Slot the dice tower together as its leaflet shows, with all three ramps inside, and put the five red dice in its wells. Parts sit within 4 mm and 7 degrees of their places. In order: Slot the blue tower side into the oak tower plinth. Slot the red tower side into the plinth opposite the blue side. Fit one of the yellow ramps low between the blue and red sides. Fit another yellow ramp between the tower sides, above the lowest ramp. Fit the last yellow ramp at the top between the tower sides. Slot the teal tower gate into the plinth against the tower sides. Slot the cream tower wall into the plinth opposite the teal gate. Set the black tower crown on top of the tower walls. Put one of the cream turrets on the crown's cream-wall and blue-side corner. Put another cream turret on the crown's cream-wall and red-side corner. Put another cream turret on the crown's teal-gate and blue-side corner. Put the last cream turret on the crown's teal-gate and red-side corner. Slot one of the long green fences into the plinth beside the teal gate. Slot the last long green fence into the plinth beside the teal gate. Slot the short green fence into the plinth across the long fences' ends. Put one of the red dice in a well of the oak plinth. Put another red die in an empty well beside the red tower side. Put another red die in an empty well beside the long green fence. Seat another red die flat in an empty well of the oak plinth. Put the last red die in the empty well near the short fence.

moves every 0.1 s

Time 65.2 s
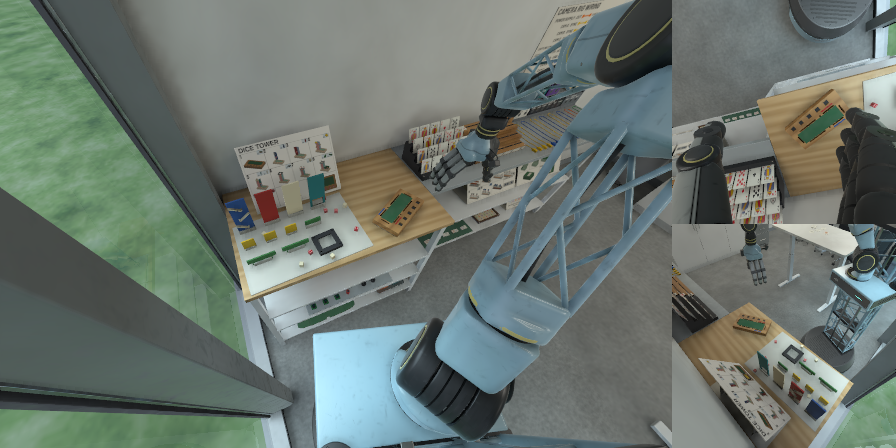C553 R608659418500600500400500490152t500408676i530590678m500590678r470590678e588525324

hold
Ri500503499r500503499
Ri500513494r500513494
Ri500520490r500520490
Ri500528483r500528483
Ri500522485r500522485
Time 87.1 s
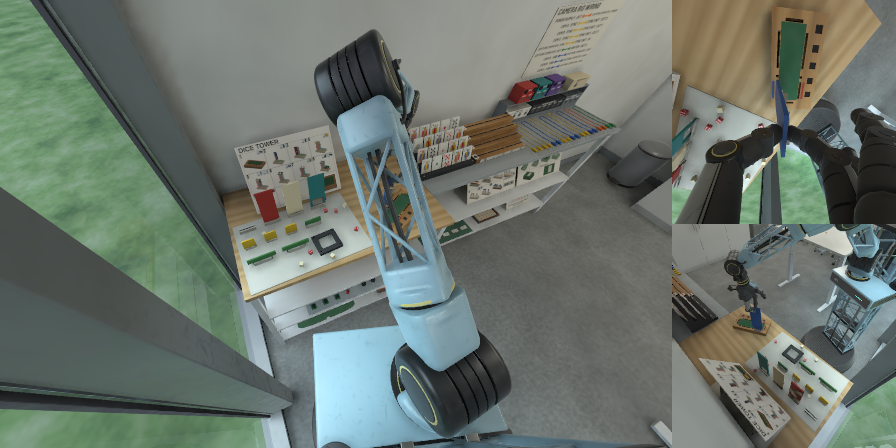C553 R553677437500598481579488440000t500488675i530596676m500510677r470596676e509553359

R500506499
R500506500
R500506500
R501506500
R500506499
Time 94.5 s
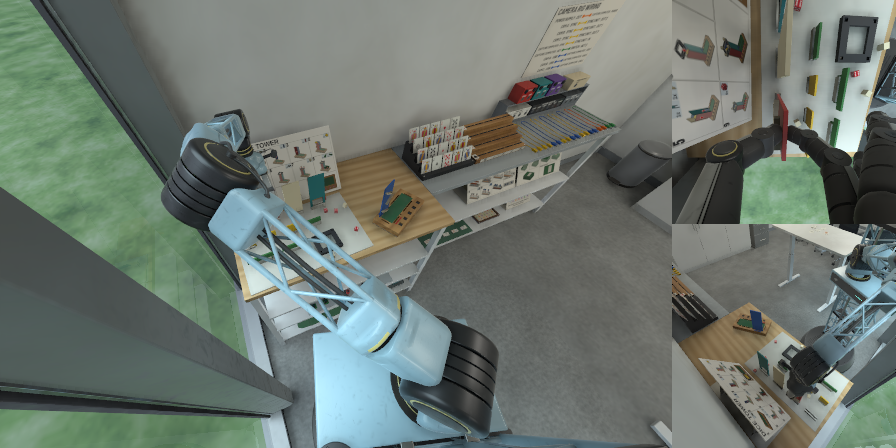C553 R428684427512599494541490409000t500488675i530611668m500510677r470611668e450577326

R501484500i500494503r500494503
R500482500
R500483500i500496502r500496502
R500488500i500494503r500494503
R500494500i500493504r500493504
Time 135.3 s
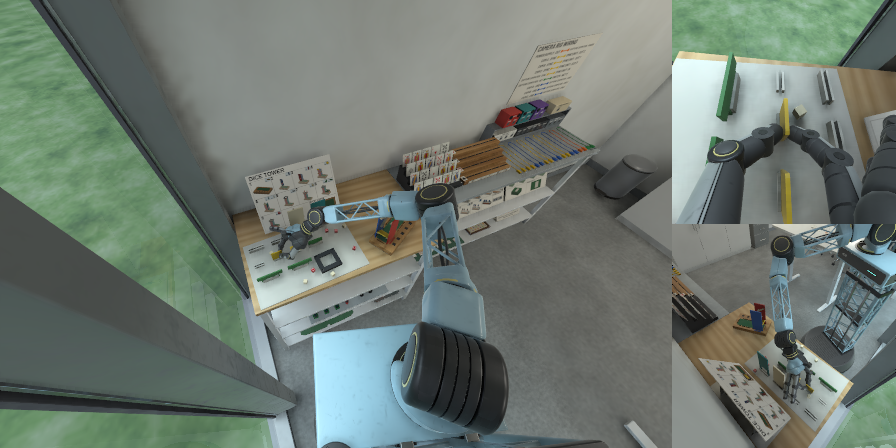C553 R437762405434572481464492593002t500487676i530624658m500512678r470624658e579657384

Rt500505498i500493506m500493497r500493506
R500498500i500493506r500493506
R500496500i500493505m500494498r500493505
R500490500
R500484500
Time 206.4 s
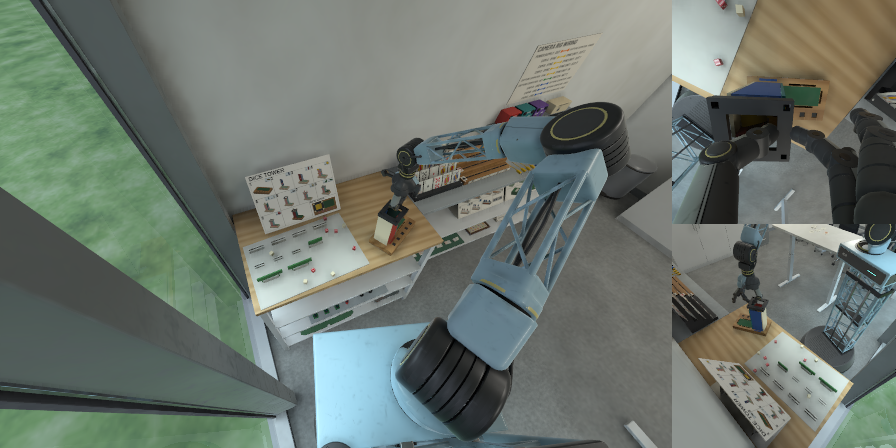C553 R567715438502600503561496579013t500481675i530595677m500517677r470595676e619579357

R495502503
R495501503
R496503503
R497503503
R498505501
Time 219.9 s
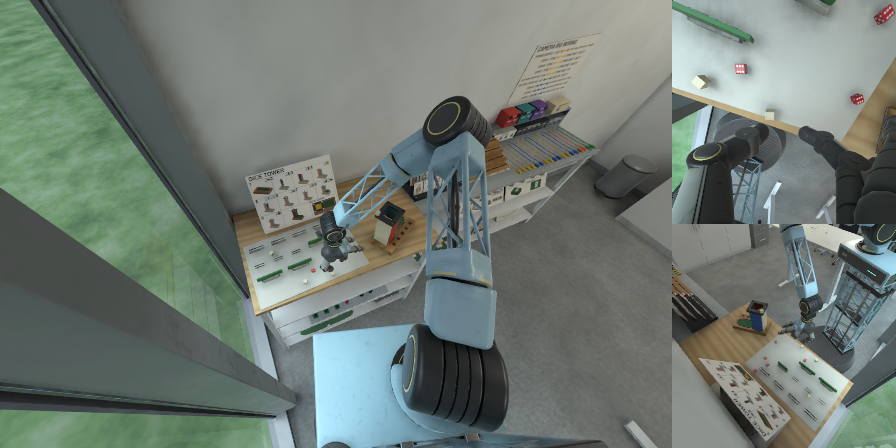C553 R499751384505600504573494568039t500468676i530624657m500530678r470625657e569590384

R486524487501502501500e487526509
R492516491e492517506
R497508495
R499504498
hold
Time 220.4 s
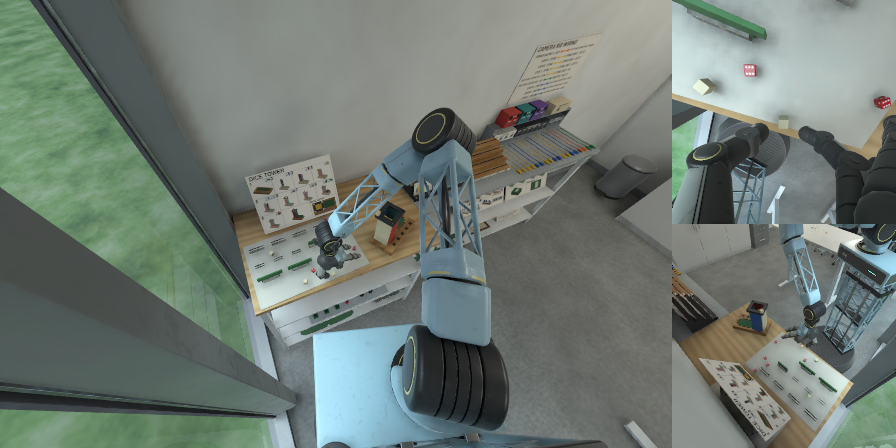C553 R495758380504600504574494567039t500468676i530624657m500530678r470625657e565598387

hold
hold
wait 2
R501505501t500503500m500497500
R501510501t500507500m500494500
R501515501t500510500m500491500
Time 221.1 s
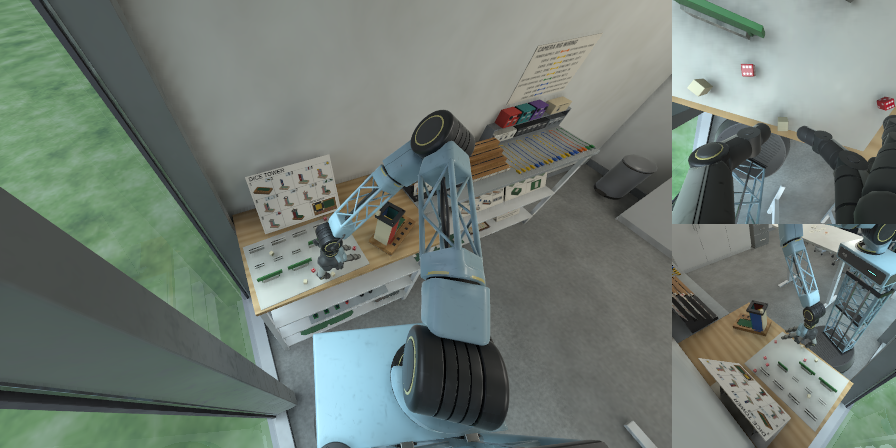C553 R496760381504600504574494567032t500471676i530624657m500527678r470625657e565600387

R500515500t500512500m500489500
R500511500t500508500m500493500
R500507500t500507498i500498502m500489497r500498502
Rt500501500i500501500m500500501r500500499
Rt500502500m500498500
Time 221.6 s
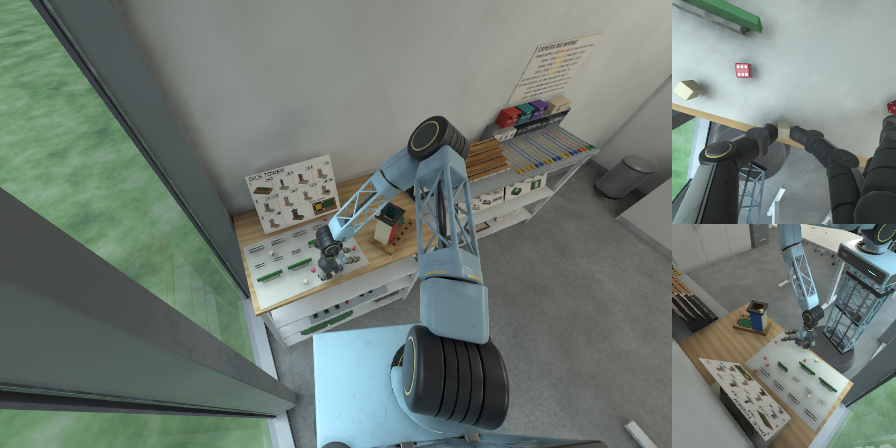C553 R496764381504600504574494567014t500480675i530625657m500518678r470623658e564604388

Rt500513495i500496503m500482492r500498502
Rt500524489i500494505m500465481r500497503
Rt500528485i500492506m500459475r500494505
Ri500494505r500492507
Rt500527486i500495503m500459475r500491506
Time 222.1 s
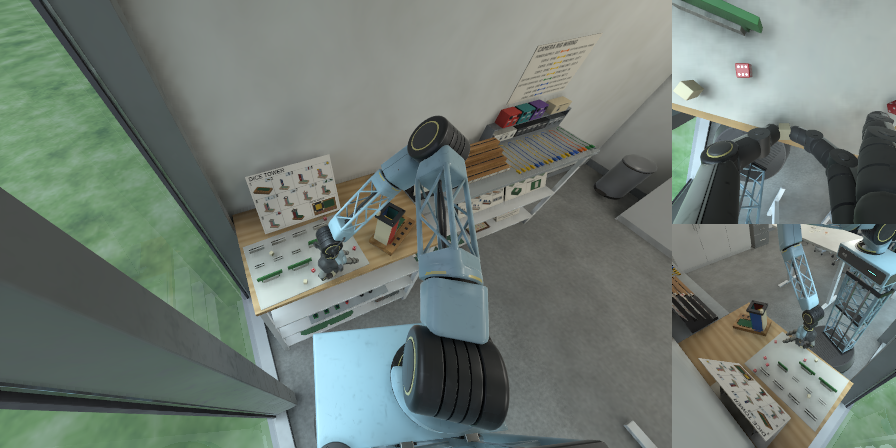C553 R496764381504600504574494567009t500484674i530611668m500516677r470614666e564604388

Ri500498502r500494505
Rt500526487i500498501r500492505
Ri500494504r500492505
R500499500
R500497500i500495503r500495503
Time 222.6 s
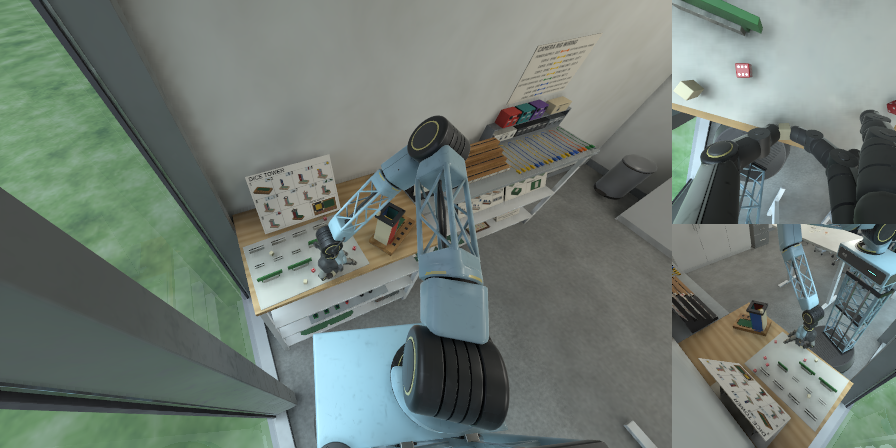C553 R496764381504600504574494567009t500484674i530605672m500516677r470603673e564604388

R500492500
R500487499
R500485499i500498501r500498501
R500486500e503489497
R500491501e503494498
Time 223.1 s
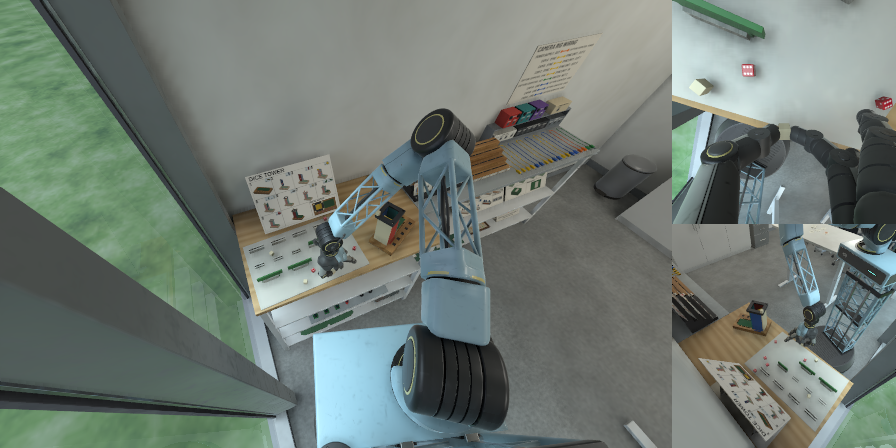C553 R496758381504600504574494567009t500484674i530602674m500516677r470600675e565599387

R500495500e502497499
Re500499499
hold
hold
hold
hold
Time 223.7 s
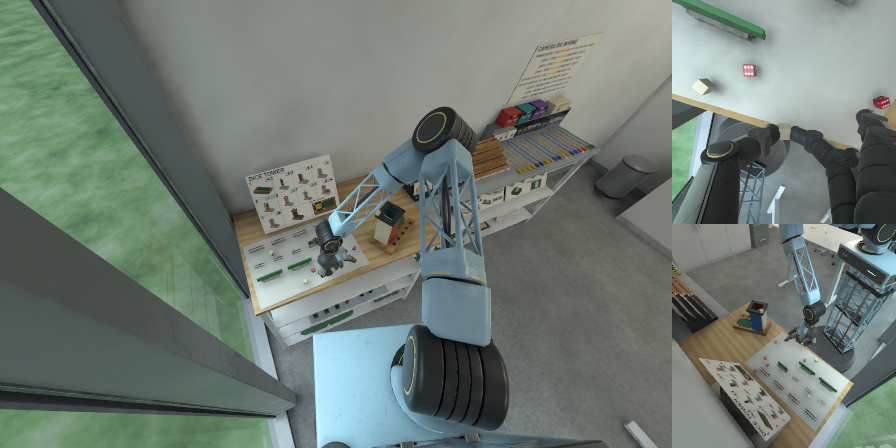C553 R496757381504600504574494567009t500484674i530602674m500516677r470600675e565597387

R504493502
R509484505500502500500
R519475510500507500500
R527470514500514500500e528472486
R536464520500522500500e537467480
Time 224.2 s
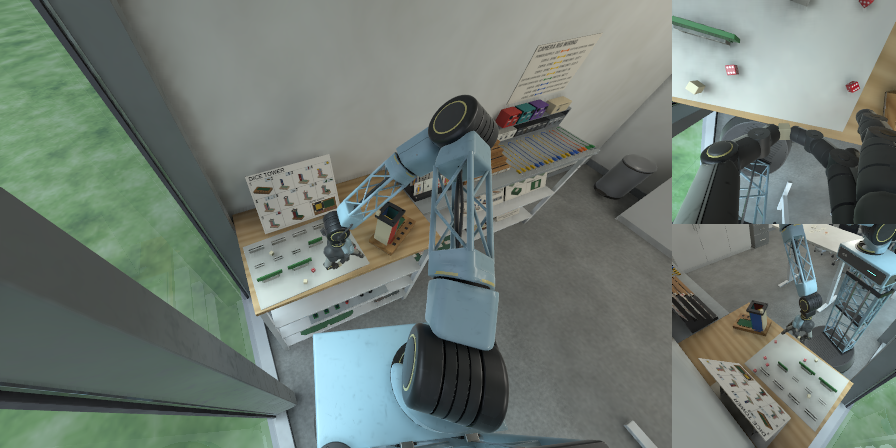C553 R504747385504600504583494556009t500484674i530601674m500516677r470600675e572589383

R541459522499528500500e539465476
R543456523499532500500e540462472
R542455523499533500500e536463470
R544456524500533500500e534465468
R545458525500533500500e532469467
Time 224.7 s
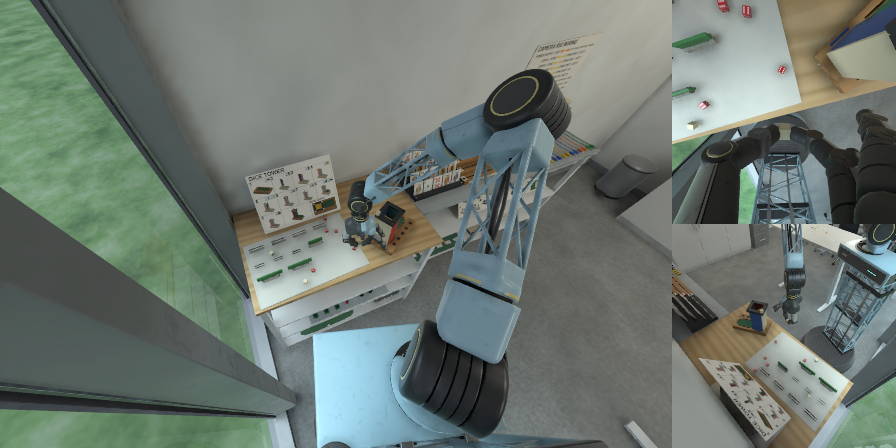C553 R526725397505600501600495504009t500484674i530601674m500516677r470600675e591570368

R548462527500533500500e530474469
R549467529499533500500e527481472
R550475530499532500500e525487477
R548482529499530500500e522494483
R542489526500525500500e517499488
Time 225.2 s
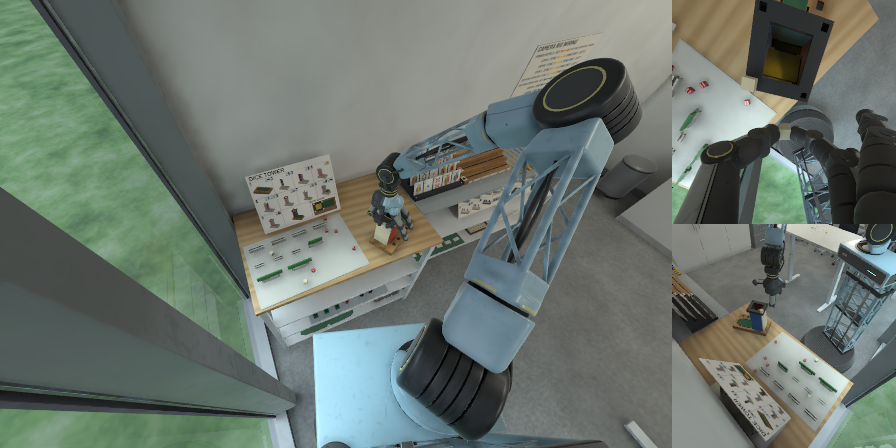C553 R550711411504600497587495450009t500484674i530601674m500516677r470600675e604561355

R535494522500519499500e513502493
R525498515500511499500e508503496
R516500510
R508501505
R503501502
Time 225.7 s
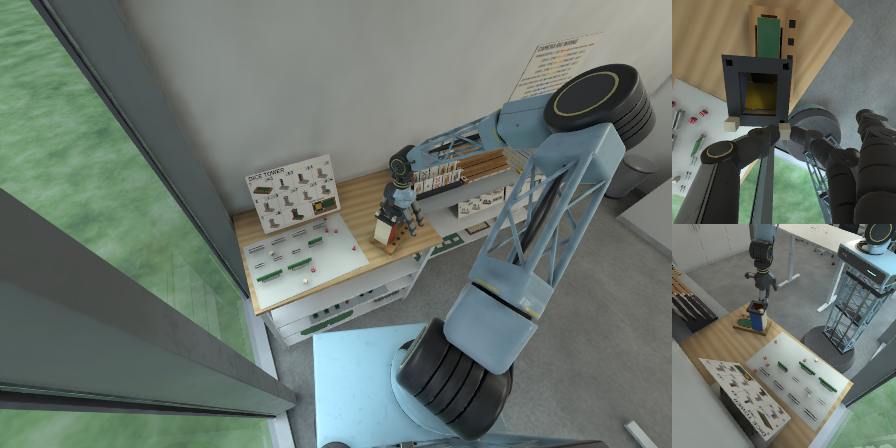C553 R559710417504600496579494439009t500484674i530601674m500516677r470600675e609562353

hold
R500500500
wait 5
R499501500
R498503500
R498504499
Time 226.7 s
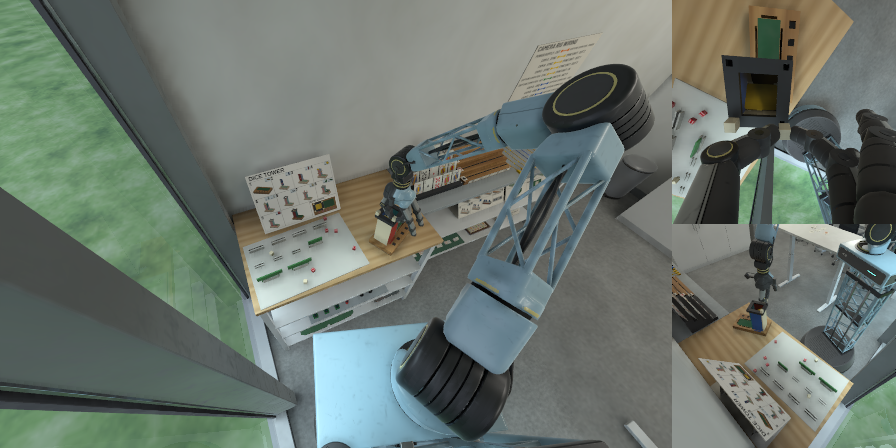C553 R559711417505600496579494439009t500484674i530601674m500516677r470600675e609562353

R498503499
R499503500
R499505500
R500506500
R500506500
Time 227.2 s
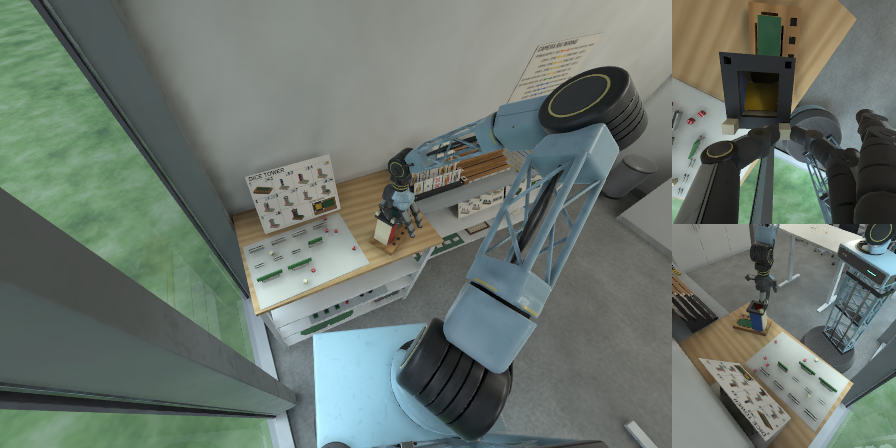C553 R558713417505600496579494439009t500484674i530601674m500516677r470600675e608564354

R500504500
R500503500
hold
hold
hold
Rt500513495i500499500m500477490
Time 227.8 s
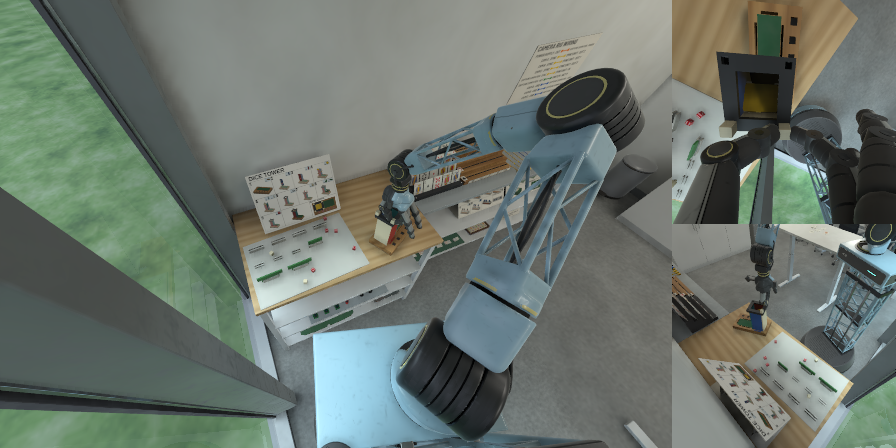C553 R559714417505600496579494439009t500484674i530601674m500516677r470600675e608565355

Rt500501500i500499500m500499500
Rt500499500i500501500m500501500
Ri500501500
Rt500499499
Rm500500499
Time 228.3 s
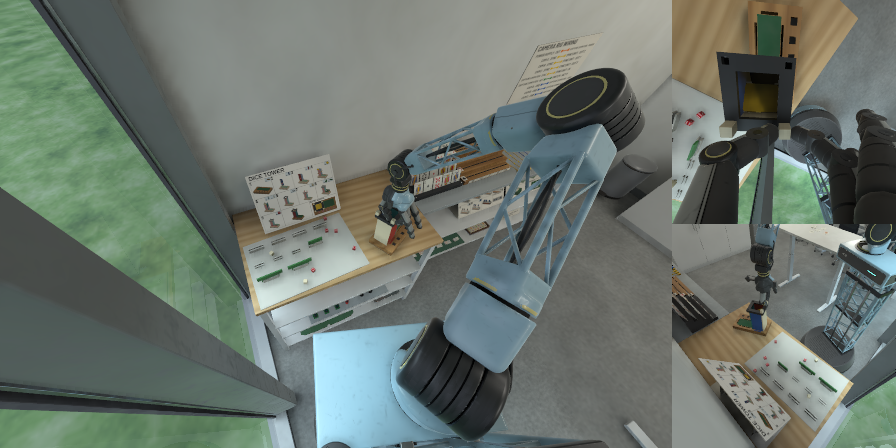C553 R559714417505600496579494439014t500481675i530601674m500518677r470600675e608565355

Rt500495500i500501499m500504500r500502499
Rt500489500i500511493m500510500r500513492
Rt500486501i500513491m500512501r500515491
R500498500t500490501i500514490m500509501r500514490
R500490500i500513490m500504501r500511491
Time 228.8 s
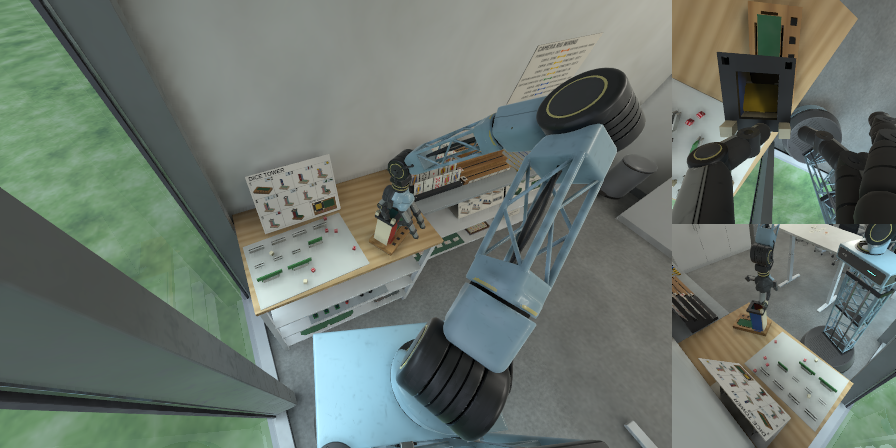C553 R559714417505600496579494439038t500469675i530615665m500530678r470615665e608564355

R497483499i500511491r500509492
R484482493501496500500r500508493
R467488485500492500500i500504497r500505496
R451498478500490500500r500503498
R442506475500490500500
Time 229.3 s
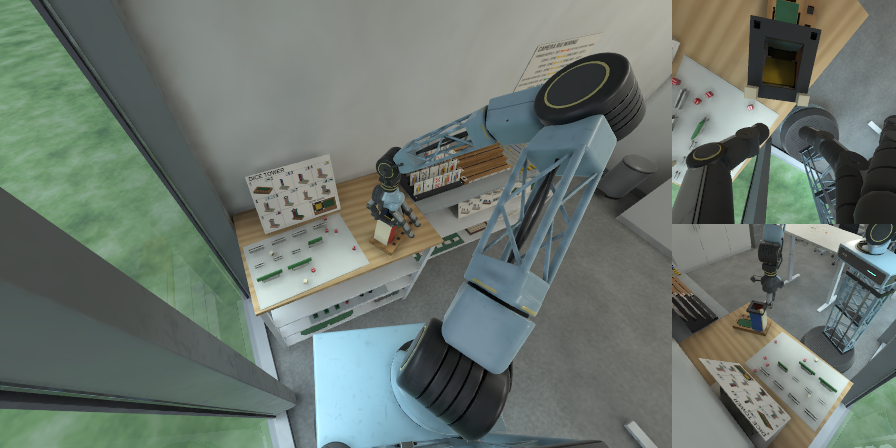C553 R544708411505600498585495448039t500468675i530625657m500530678r470625657e603559354

R438515473500490500500
R439520473499490500500
R440526474499490500500
R442530475500490500500
R444533475500491501500
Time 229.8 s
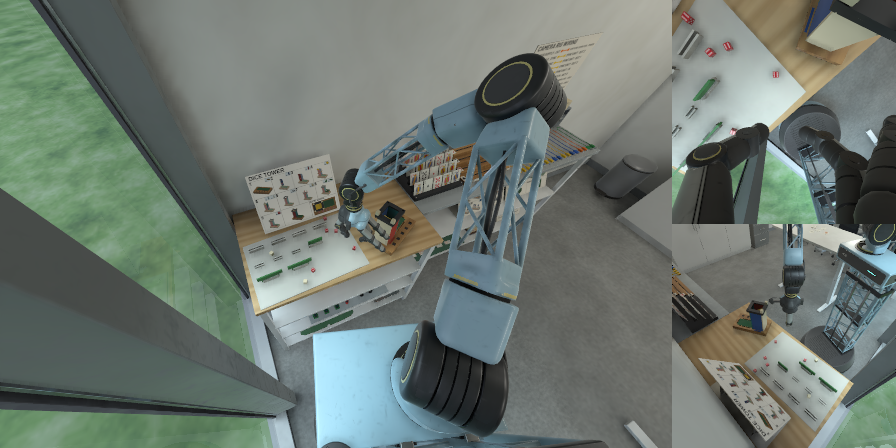C553 R514721397506600498593494463039t500468675i530625657m500530678r470625657e583564367

R445535475500491501500
R448537476500491500500
R448538475500491500500
R448539474500491501500e452534523
R449538472500491501500e451536520
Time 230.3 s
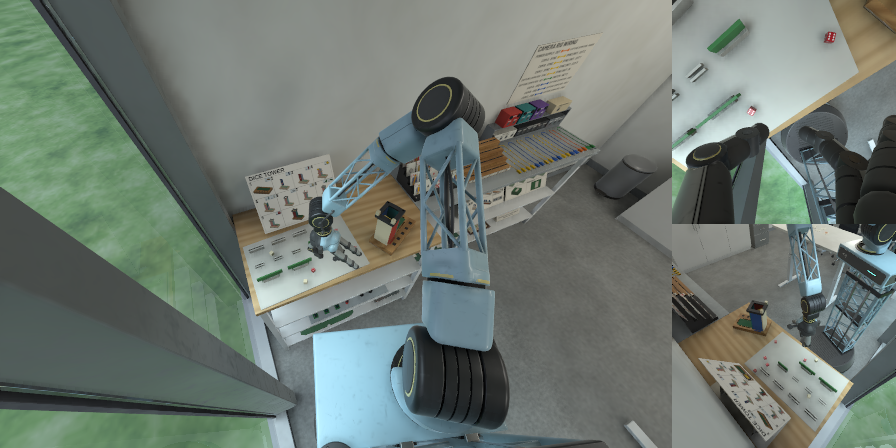C553 R488740385506600498597494479039t500468675i530625657m500530678r470625657e559579381

R452536473501491500500e450534516
R454534474501491500500
R460529476501492501500
R468523480500493501500
R478515487500495501500
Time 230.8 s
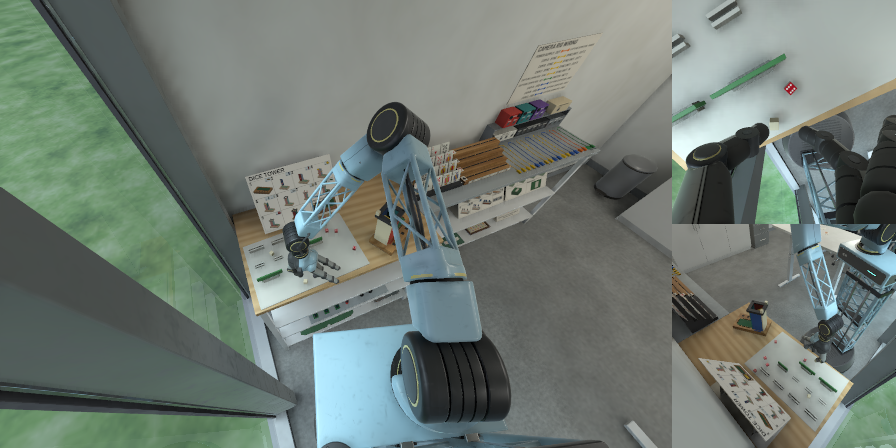C553 R468755373506600499600494492039t500468675i530625657m500530678r470625657e537594387

R486510491500496500500
R494506496
R498503498500498500500
hold
hold
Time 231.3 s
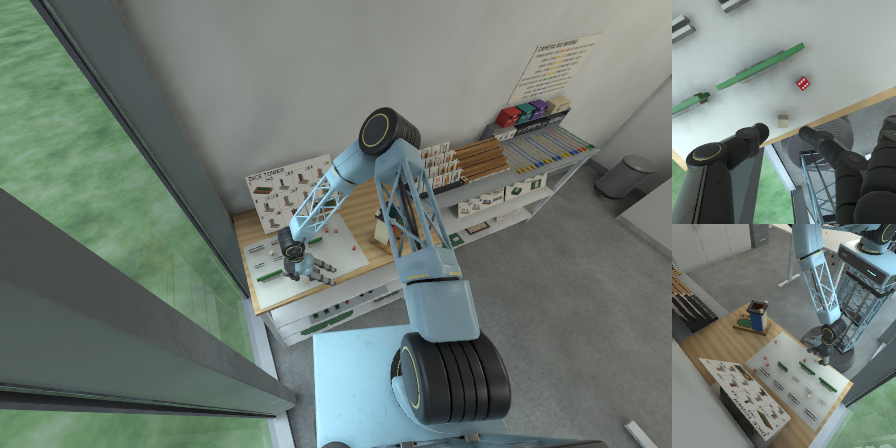C553 R465757371506600499600494496039t500468675i530625657m500530678r470625657e532597387

hold
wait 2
R500505500501501501500t500503501m500496500
R501510501t500506501m500493500
R501514500t500509500m500490500
R500514501501500500500t500511500m500489500
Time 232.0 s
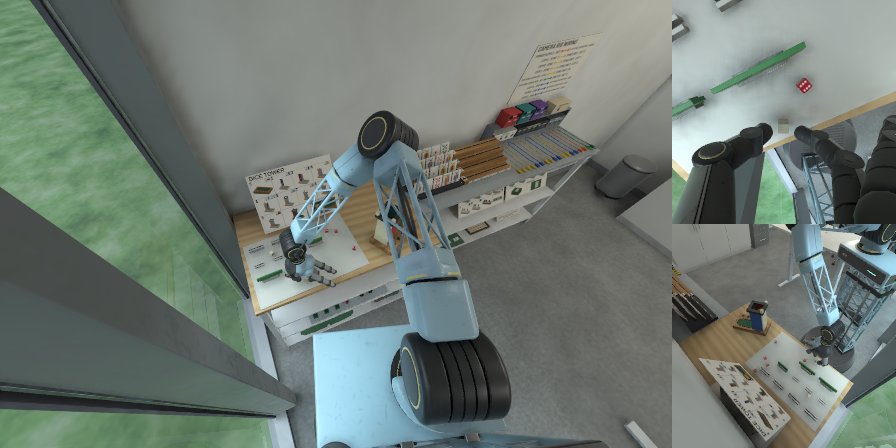C553 R465761372505600500600495495026t500474676i530625657m500523678r470625657e531600387

R500512499t500505500m500499500
R501508500t500509497i500499501m500488495r500498501
Rt500501500i500500499m500498500r500500499
Rt500504500m500497501r500501499
Rt500506498i500499500m500492497r500500501
